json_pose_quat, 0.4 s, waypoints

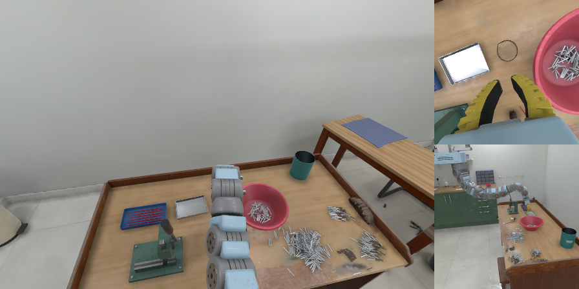R 802 -91 906, 21 1 -98, 4 -100 0, 23. Base. Camera 305 -11 1631, 78 -10 -62, -13 -99 0
{"arm": {"position": [0.802, -0.091, 0.906], "rotation": [0.003, -0.994, -0.019, -0.104], "gripper": 0.023}, "base": [0.000, 0.000, 0.000]}

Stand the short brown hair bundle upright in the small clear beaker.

{"arm": {"position": [0.739, -0.086, 0.873], "rotation": [0.004, -0.999, 0.003, 0.042], "gripper": 0.035}}
